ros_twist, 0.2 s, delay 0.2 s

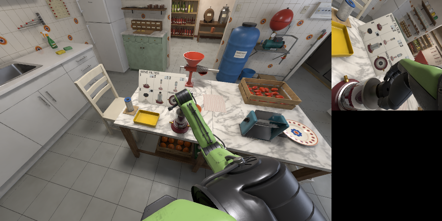R 550 -369 1021, -6 -35 -93, 98 -19 1, 44, tips 16 17 124, 23 77 125, 6 76 126, -10 40 59. Base. Camera 122 -35 1566, 61 -30 -74, -44 -90 0

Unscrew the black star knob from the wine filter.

twist: {linear: {x: -0.004, y: -0.002, z: -0.001}, angular: {x: 0.84, y: -0.88, z: -1.69}}
gripper: {position: 0.036}
thumb: {thumb_x: -0.004, thumb_y: 0.028, thumb_z: 0.000}
index: {index_x: 0.004, index_y: -0.025, index_z: 0.000}
middle: {middle_x: 0.000, middle_y: -0.024, middle_z: 0.000}
ring: {ring_x: 0.000, ring_y: 0.000, ring_z: 0.013}
cmd_vel: {linear: {x: 0.000, y: 0.000}, angular: {z: 0.00}}
